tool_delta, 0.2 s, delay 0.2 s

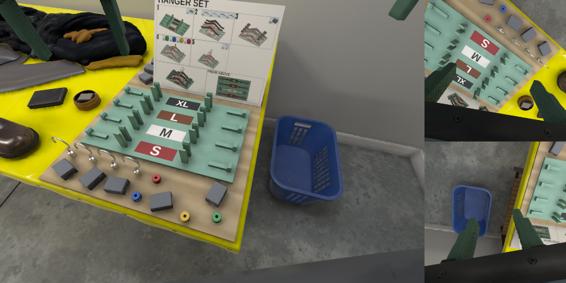R 268 85 280, 0 100 0, -99 0 -11, 50. L -199 143 291, 0 100 0, -99 0 -11, 110. Base. Head -6 52. Camera 473, 0 79 61, 100 0 0

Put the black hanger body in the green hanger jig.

R499499501 L499500500500500500500 B503436542
